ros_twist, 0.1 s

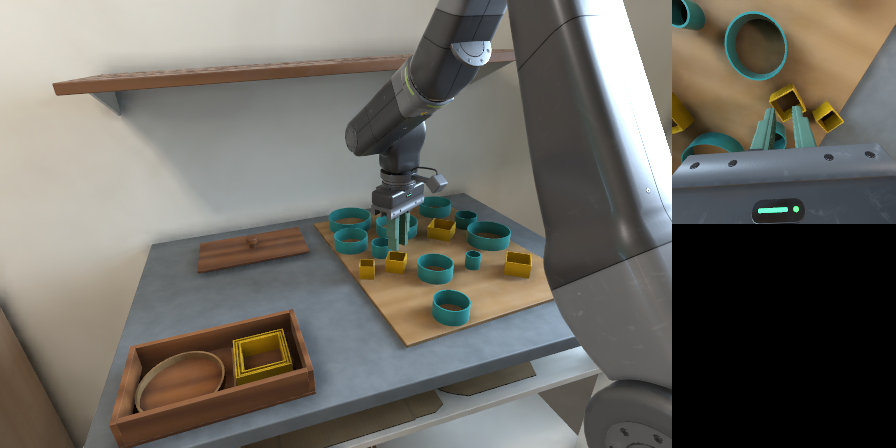R 583 9 70, -1 0 -100, -49 87 0, 20. Base. Camera -43 304 437, 88 -23 -42, -28 -96 -5

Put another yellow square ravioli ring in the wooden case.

twist: {linear: {x: 0.118, y: -0.196, z: -0.001}, angular: {x: 0.07, y: 0.02, z: 0.34}}
gripper: {position: 0.020}
cmd_vel: {linear: {x: 0.000, y: 0.000}, angular: {z: 0.00}}
